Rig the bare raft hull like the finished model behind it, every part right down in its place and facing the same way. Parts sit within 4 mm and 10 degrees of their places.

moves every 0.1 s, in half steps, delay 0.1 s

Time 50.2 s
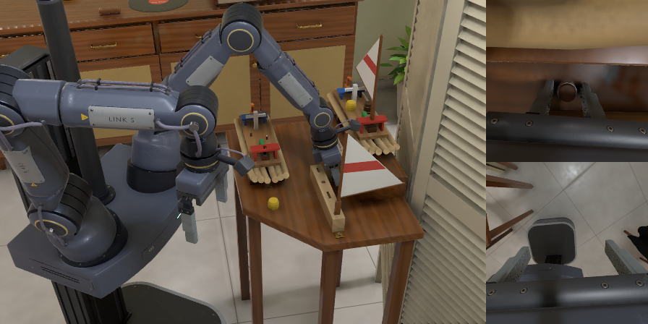C536 R473674442500600500457500410110e395609446 L555745558527596502508500400038e492627551

L498498502500500500474
hold
L498498500
hold
hold
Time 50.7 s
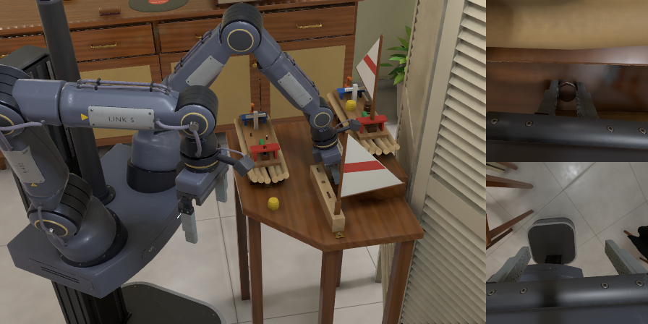C536 R473674442500600500457500410110e395609446 L555745558527596502508500400024e492627551

hold
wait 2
L496468502500508498500
L488438506500520500500
L470416518500536500500
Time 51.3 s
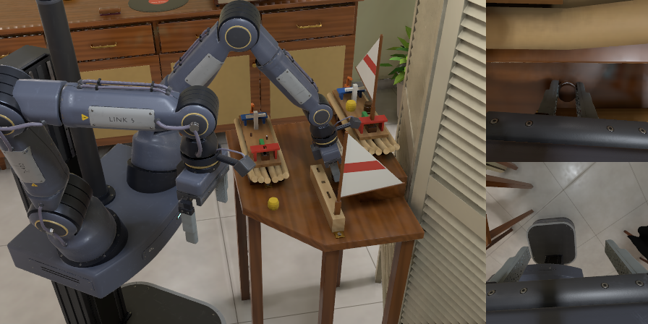C536 R474674442500600500457500410110e395609446 L555741559528596501504500400024e490625552

L450410529500550500500
L427418543500562500500
L411436555500572502500
L405456559500574502500
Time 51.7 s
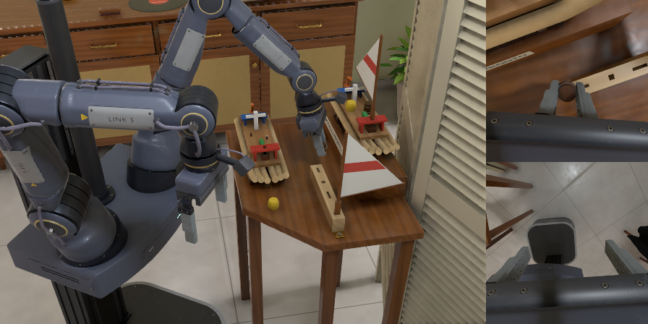C536 R473674442500600500457500410110e395609446 L543724566526596490465500406024e474613569

L401470561500574500500
L395480565500574500500
L395492563502568502500
L405508559502554502500
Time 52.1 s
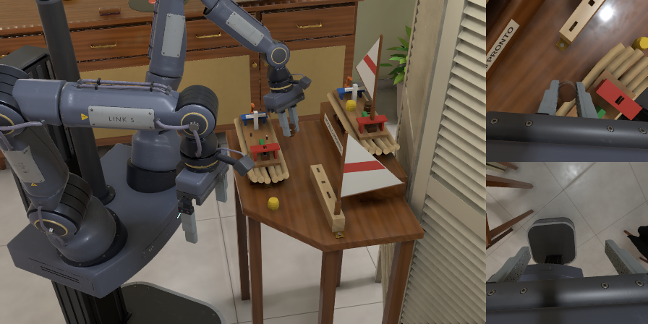C536 R473674443500600500457500410110e396609445 L522718580518596478422500438024e455609589

L417520551500542500500
L448528533500526500500
L476528516500512502500
L494518504502504502500
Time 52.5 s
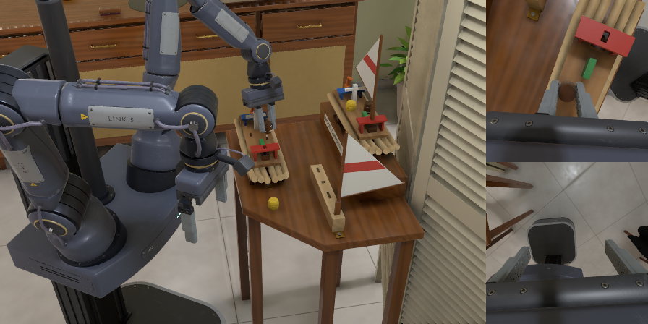C536 R473674442500600500457500410110e396609445 L508722589511596475408500461024e449609592

hold
hold
hold
L498500500
hold
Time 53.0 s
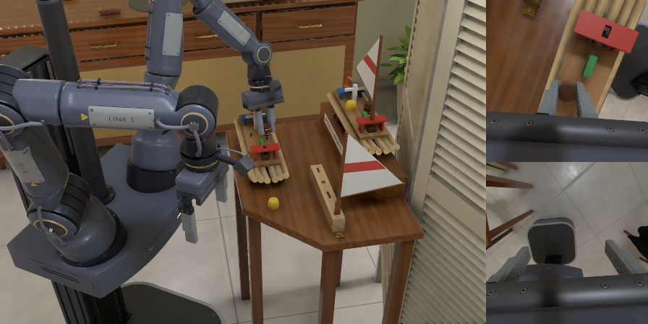C536 R474674442500600500457500410110e396609445 L508724589510596475408500462024e451609591

L498502500
L498506498
L498510500
L498512500
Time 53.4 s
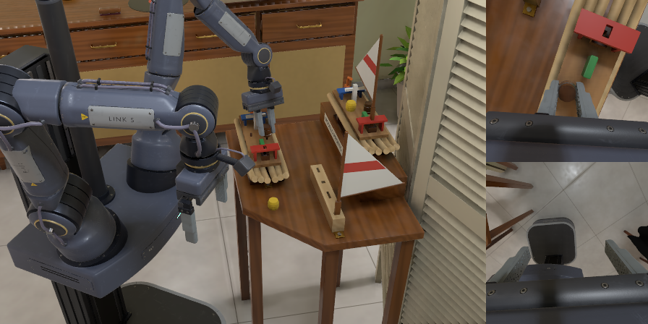C536 R474674442500600500457500410110e396609445 L508725589510596475408500462024e452609591

L498510500
L498510500
L496510500
hold
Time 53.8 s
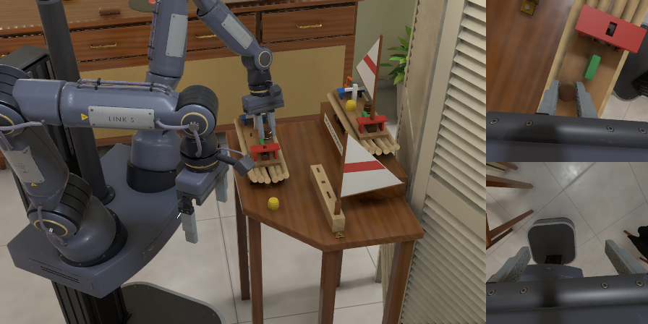C536 R474674442500600500457500410110e396609445 L508728589510596475408500462024e455609590

L498500500500500498510
hold
hold
hold
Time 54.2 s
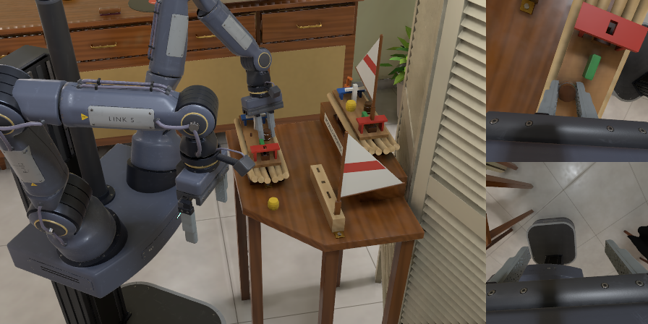C536 R474674442500600500457500410110e396609445 L507728589511596475408501462030e456610590

hold
hold
L498474500
L498444498
L498420486504502502500
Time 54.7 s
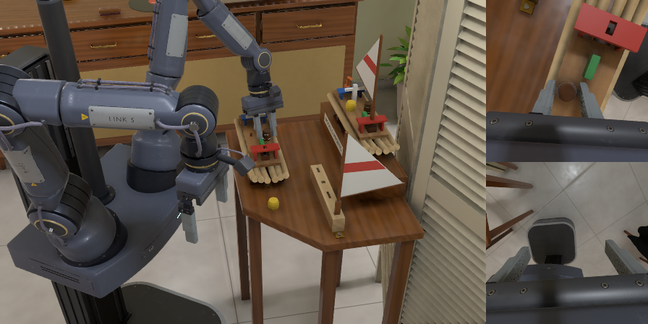C536 R474674442500600500457500410110e396609445 L508727589511596475408500462034e454609590

L498412468508504504504
L501428438514504506500
L501456412516502508508
L503484394520504508500
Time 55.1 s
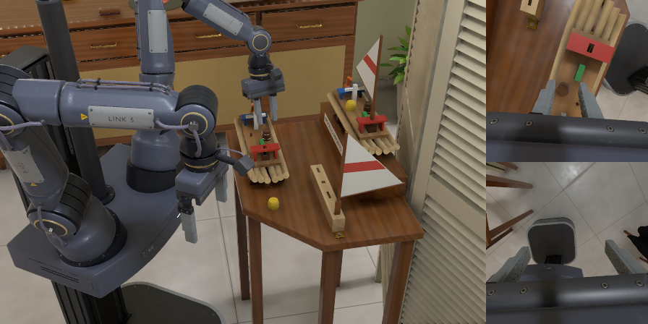C536 R473674443500600500457500410110e396609445 L507710582508598481407500464034e438609595

L503508392520504508500
L501526390522506508500
L501536396522506508500
L501546400520504508500e597502423
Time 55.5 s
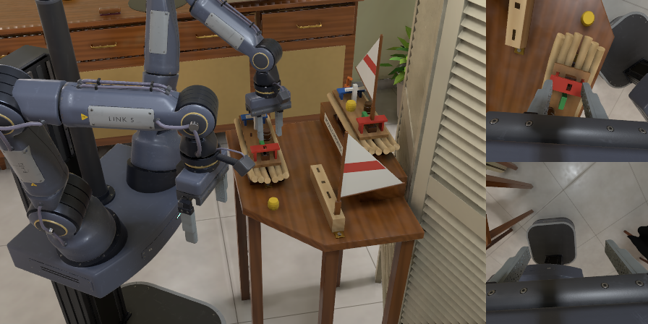C536 R474674442500600500457500410110e396609445 L508711559502600496406501467042e449609591

L501556406518504508500
L501568418516504506500
L501576432514504504500
L500568458510502502500
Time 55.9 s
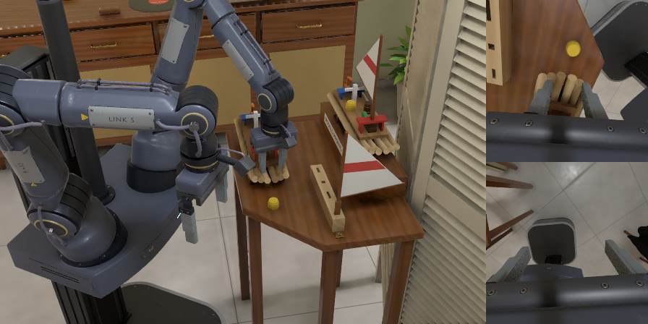C536 R474674442500600500457500410110e396609445 L508723539496599511404500470042e470611572

L498556480
L498530496500500500500
L498510502500500500500
hold
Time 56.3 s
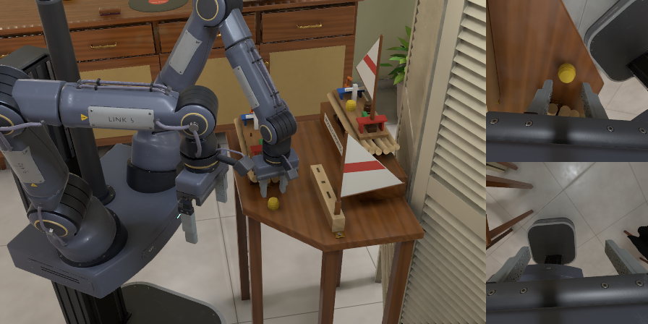C536 R473674442500600500457500410110e395609446 L508735533495599516404500471042e479616560

hold
L500520500
L500542502
L498550502
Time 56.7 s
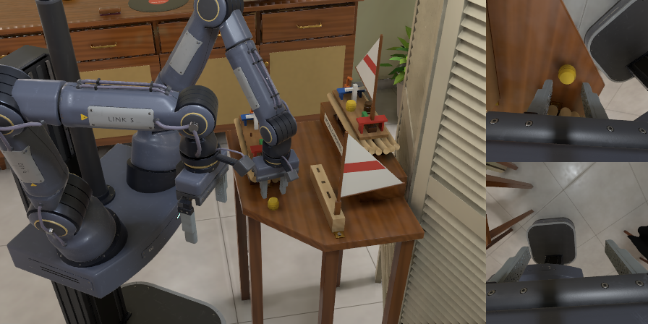C536 R473674442500600500457500410110e395609445 L509737533495599516404500471042e480616559

L498546500
L498528500
L498510502
hold
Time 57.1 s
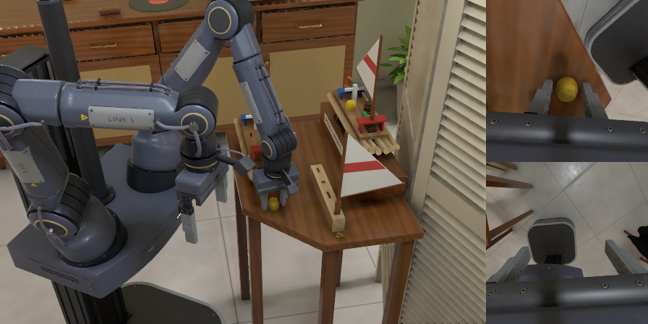C536 R474674442500600500457500410110e395609445 L509746533495598517404500471042e485621554

L498498502500500500475
hold
hold
hold
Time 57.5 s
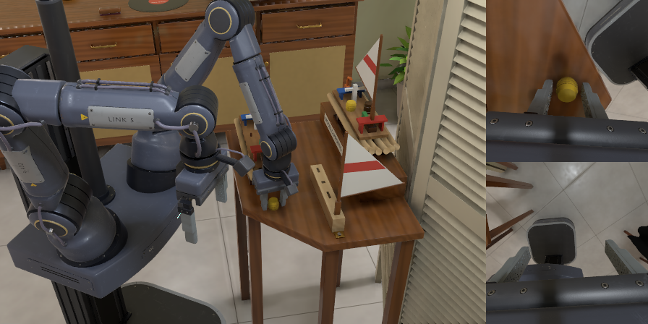C536 R473674442500600500457500410110e395609445 L509746533495598516404500471039e486621554

hold
hold
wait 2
L498470500
L498438502500496500500
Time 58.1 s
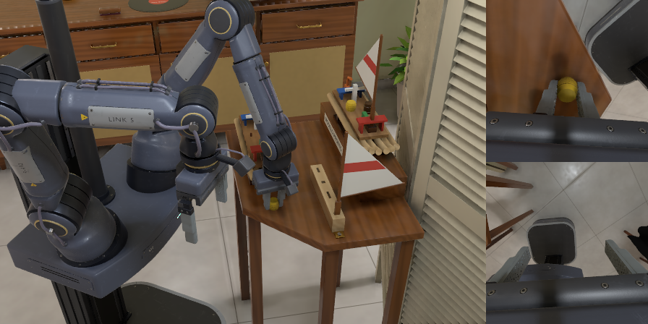C536 R473674442500600500457500410110e395609445 L509746533495599516404500471027e485621554

L496408510500492500500
L494392518500490500500
L492386532500488500500
L487392548500486500500
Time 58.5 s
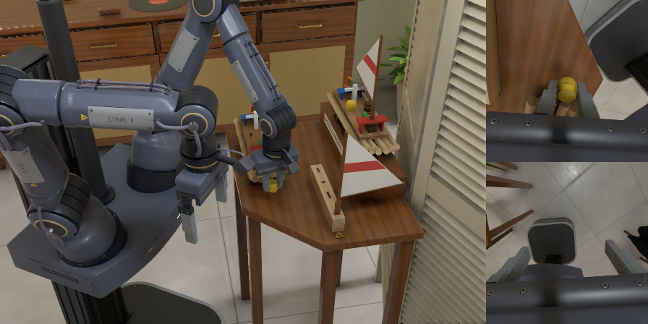C536 R473674442500600500457500410110e395609445 L508728535495599516406500467027e475613565

L483408570502486500500
L479424590502484500500
L475454604500484502500
L473482612500484502500
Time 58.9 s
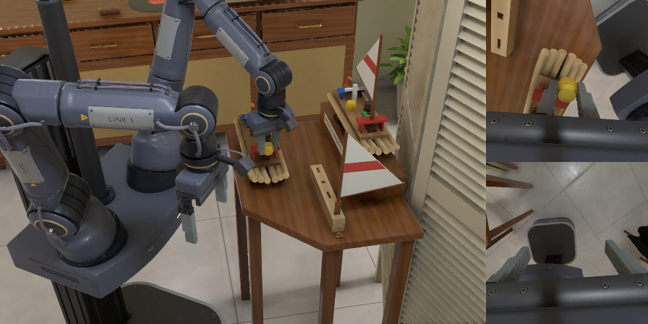C536 R473674442500600500457500410110e396609445 L505708549493599515410501457027e458608582

L473504618502484500500
L473522614502484500500
L473538612502484500500
L473548606502486500500
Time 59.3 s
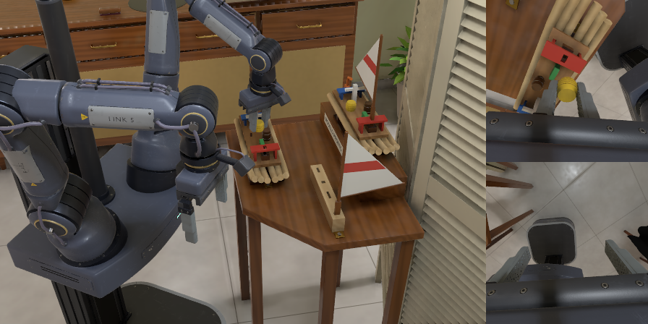C536 R473674442500600500457500410110e396609445 L500708573491599514415500447027e446609593

L477556592500490500500
L483558574500494498500
L487550546502496498500
L494536520502498500500
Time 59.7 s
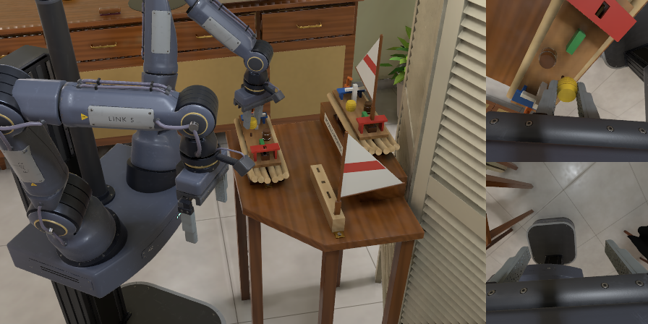C536 R473674442500600500457500410110e396609445 L496720593490599513420499440027e445609593

L498516504
hold
hold
L498500500
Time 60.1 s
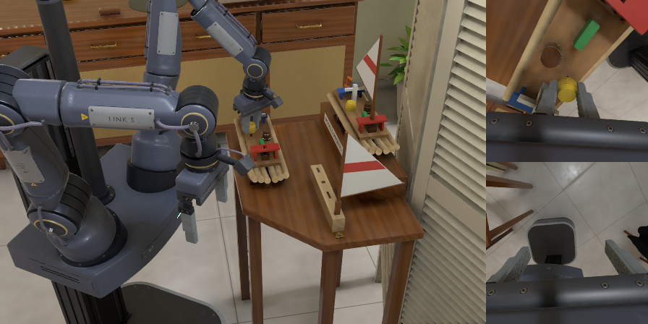C536 R474674442500600500457500410110e396609445 L495725595489598514421500439027e449609591

hold
hold
L498504500
L498508500
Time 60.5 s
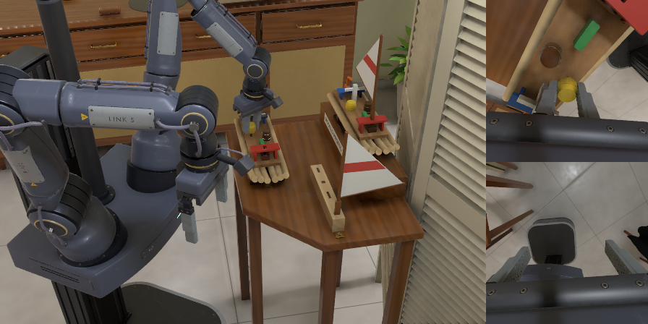C536 R474674442500600500457500410110e396609445 L495725595489598514420500439027e450609591

L498510500
L498510500
L496510500
L498510500
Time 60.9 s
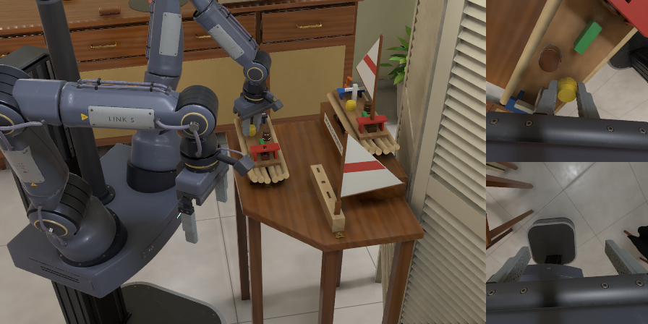C536 R474674442500600500457500410110e396609445 L495727595489598514421500439027e452609590

L498510500
hold
L498500500500500500511
hold
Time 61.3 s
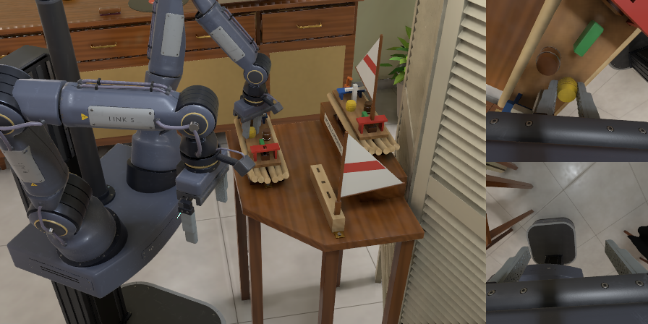C536 R474674442500600500457500410110e396609445 L495729595489598514421500439027e454609589

hold
hold
hold
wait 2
L498468500
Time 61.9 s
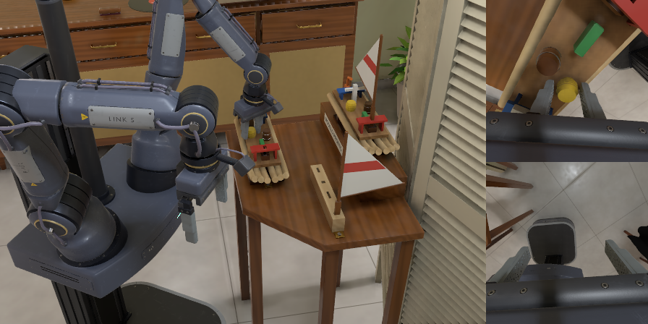C536 R474674442500600500457500410110e396609445 L495729595489598514420500439038e454609589

L500434496500496500497
L510406482498488498500
L522392462498482498500
L537396440498476498500
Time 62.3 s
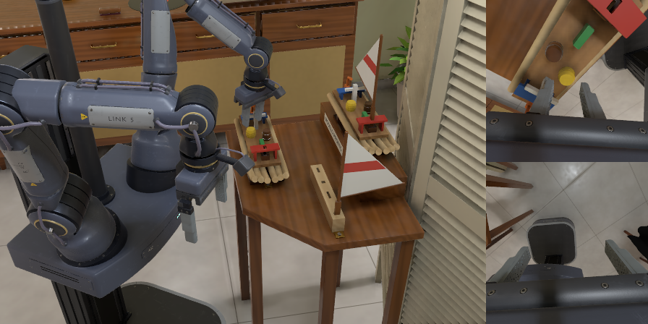C536 R473674442500600500457500410110e396609445 L497714593490599512424500435038e443609594

L549404425496470496492
L553418415496466496500
L557424409496462496497
L561432405496460496500
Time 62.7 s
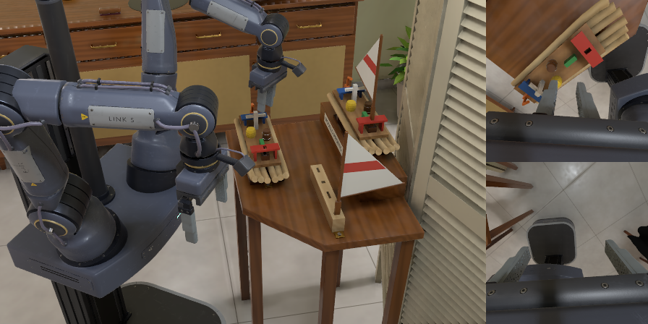C536 R474674442500600500457500410110e396609445 L507695576490599508440501420024e442609595

L563436401496460494500
L565440401496460494500
L565444401496460494500
L565450399496460494500
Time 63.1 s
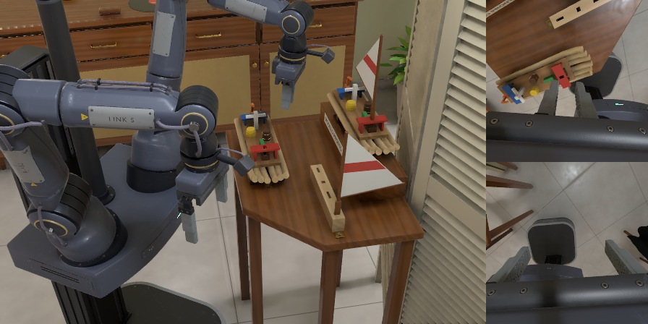C536 R474674442500600500457500410110e396609445 L521681555492600503467500406024e454608587

L565454399498462492497
L567456399500464492500
L567460397500466494497
L567466399498470494497
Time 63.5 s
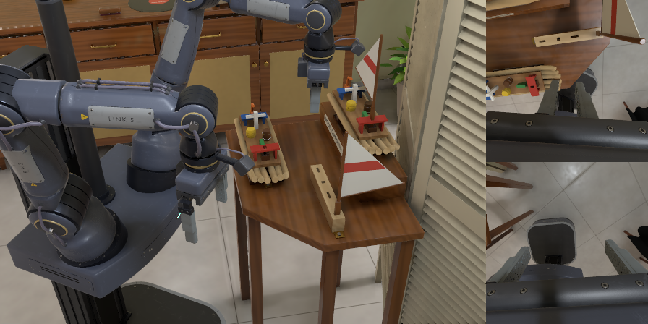C536 R473674442500600500457500410110e395609445 L535671533496600501494501400024e468610574

L567474399498474494497
L553492423500482496500
L537508446500488498500
L516508476
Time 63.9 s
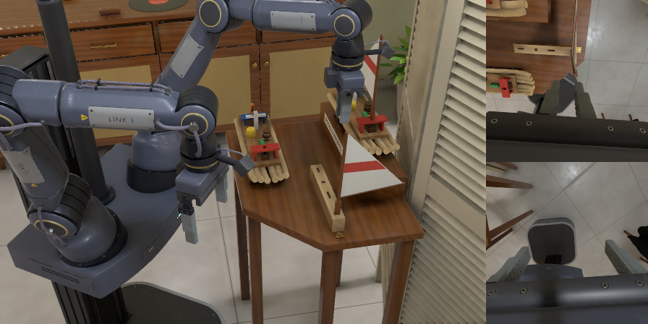C536 R474674442500600500457500410110e395609446 L548668514499600500511501401021e481617555

hold
L498500502500500498500
hold
L500504502
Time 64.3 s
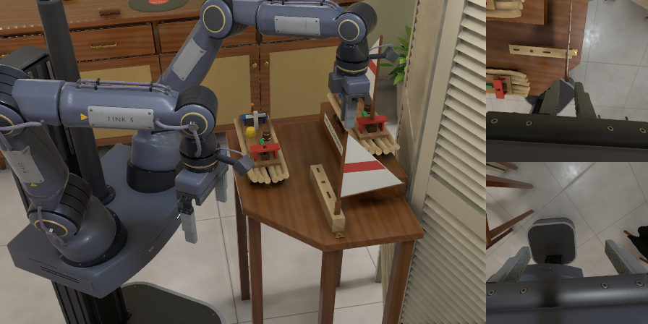C536 R473674442500600500457500410110e395609446 L549669512500600500513500401021e483619552

L498522502
L498542502500498500500
L498552502
L498552502
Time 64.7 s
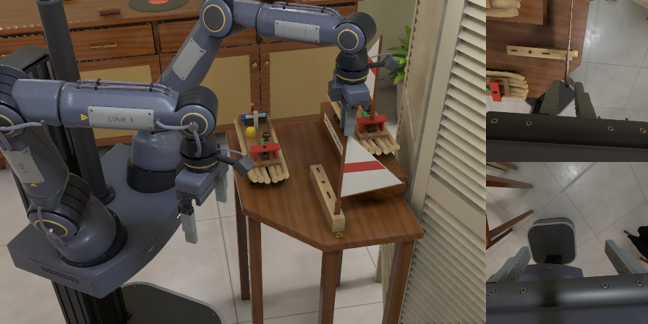C536 R473674442500600500457500410110e395609446 L549675512500600500514501401021e483619553

L498550502
L498542502
L498524502
hold
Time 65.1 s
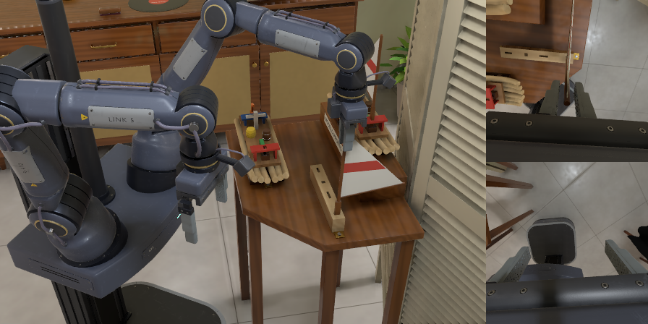C536 R473674442500600500457500410110e395609446 L549685512500600500514501401021e483619553

hold
L498498500500500500479
hold
hold
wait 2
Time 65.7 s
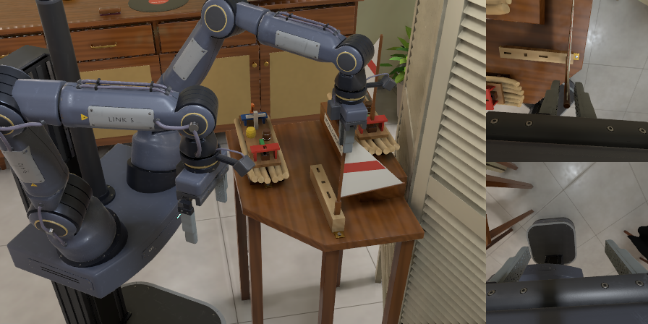C536 R473674442500600500457500410110e395609446 L549685512500600500514500401020e483619553

hold
hold
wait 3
L496500504
hold
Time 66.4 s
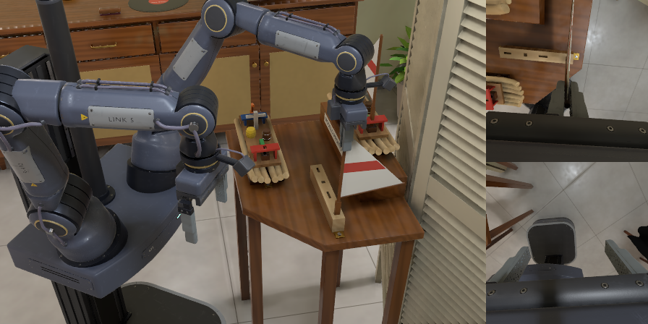C536 R473674442500600500457500410110e395609446 L549685512500600500514500401007e483619553

L498500502500500500500
hold
hold
L498474502
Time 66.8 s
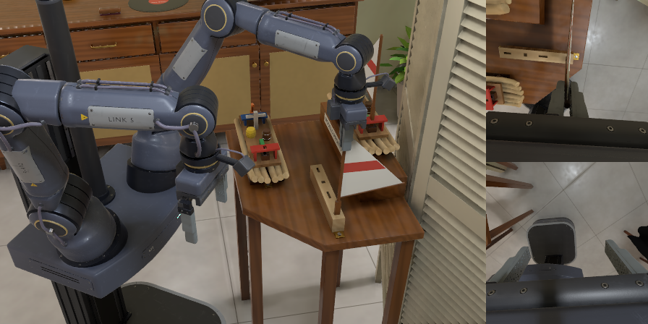C536 R473674442500600500457500410110e395609446 L549685512500600500514500401007e483619554

L498448502
L498432502
L494430504500498500500
L480426522500484500500
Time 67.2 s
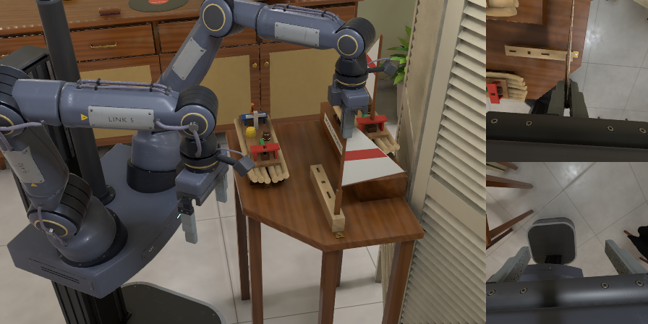C536 R473674442500600500457500410110e395609446 L549675512500600500514500401007e483619553

L463424544500466498500
L443434569500446498500
L429452583500432500500
L423464591500422500500
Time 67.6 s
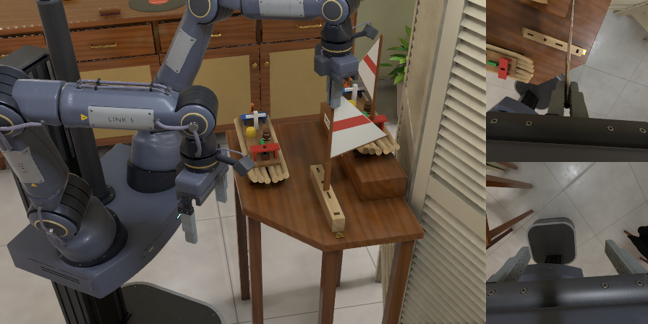C536 R473674442500600500457500410110e395609446 L541661523501600500543500410007e475613560

L421472593502416500500
L421478595502412500500
L419482595502412500500
L419486595502416500500
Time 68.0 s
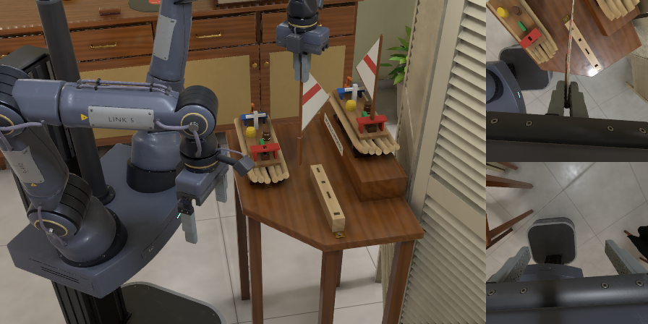C536 R473674442500600500457500410110e395609445 L524655543501600501587500452007e458607578

L419492595502420500500
L425500589502434500500
L435508575502450500500
L457520548502470502500
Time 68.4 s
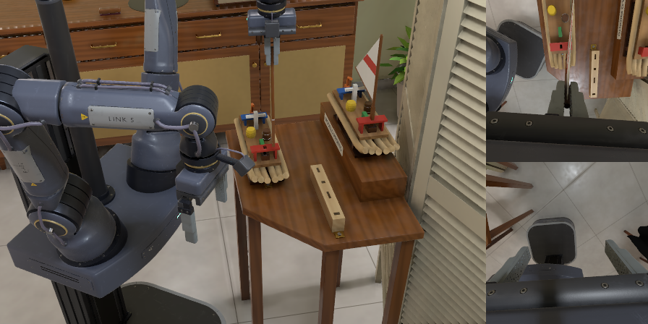C536 R473674442500600500457500410110e396609445 L508655563500600502600499503007e444610598

L480524520500488502500
L494516506500496500500
hold
hold
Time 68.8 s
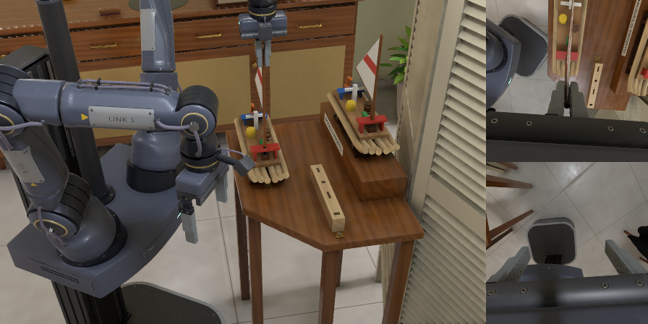C536 R474674442500600500457500410110e396609445 L505659567500600502599500513007e438613605

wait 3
L498498498
hold
hold
L496500500
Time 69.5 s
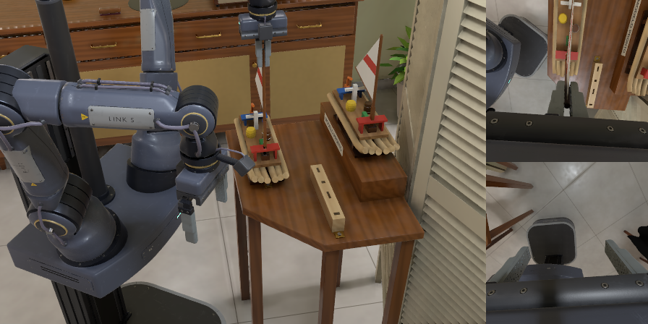C536 R474674442500600500457500410110e396609445 L505659567500600502599500513007e438613604

hold
hold
L498502500
L498506500
